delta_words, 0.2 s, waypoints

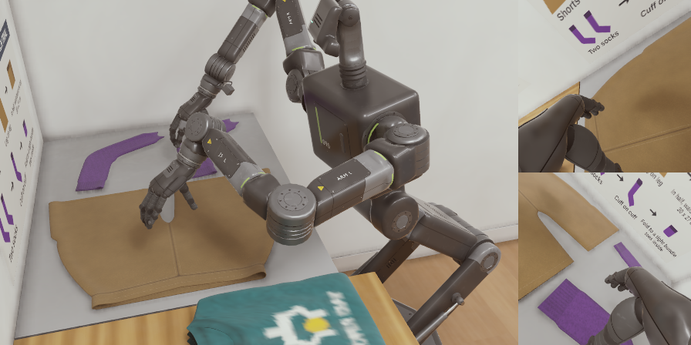R -235 860 1707, 0 100 0, -90 0 -43, 96, tips 15 -12 123, 21 106 124, 4 106 125, -13 107 122, -28 104 102. L -252 825 1259, 0 100 0, 90 0 43, 96, tips 15 12 123, 21 -106 124, 4 -106 125, -13 -107 122, -28 -104 102. Base. Camera 1746, -3 50 87, 100 5 0

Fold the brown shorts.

R left 15 up 1 away 5 tipnear 1 cw 1 tipleft 2 L right 0 B500500500
